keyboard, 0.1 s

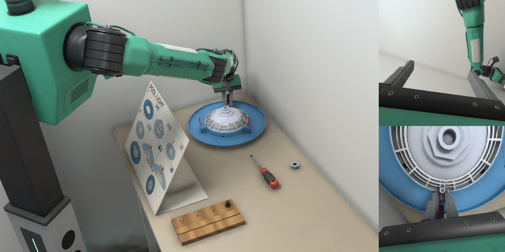R 41 1155 1770, 0 100 0, -99 0 -11, 13. L -298 796 1609, 95 -27 14, 27 96 2, 110. Base. Camera 1202, -6 58 81, 99 10 0

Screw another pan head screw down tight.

R> q1
